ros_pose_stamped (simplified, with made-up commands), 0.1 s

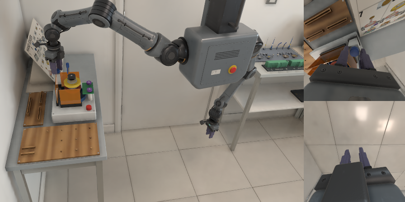R 168 -269 343, 0 0 -100, -100 0 0, 30. L 337 717 962, 1 0 -100, 73 -68 1, 36. Base. Camera -1006 815 1777, 71 -35 -61, -39 -92 8
right_pose: {position: {x: 0.1680, y: -0.2690, z: 0.3433}, orientation: {x: -0.708, y: 0.706, z: -0.001, w: 0.002}}
right_gripper: {position: 0.0297}
left_pose: {position: {x: 0.3370, y: 0.7174, z: 0.9625}, orientation: {x: 0.918, y: 0.397, z: 0.003, w: 0.004}}
left_gripper: {position: 0.0360}
base: {forward: 0.0000, left: 0.0000, turn_left: 0.000}

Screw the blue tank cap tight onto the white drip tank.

right_pose: {position: {x: 0.1684, y: -0.2691, z: 0.3434}, orientation: {x: -0.708, y: 0.706, z: -0.001, w: 0.002}}
left_pose: {position: {x: 0.3370, y: 0.7173, z: 0.9624}, orientation: {x: 0.851, y: 0.525, z: 0.004, w: 0.003}}
left_gripper: {position: 0.0000}
base: {forward: -0.0002, left: 0.0000, turn_left: 0.000}
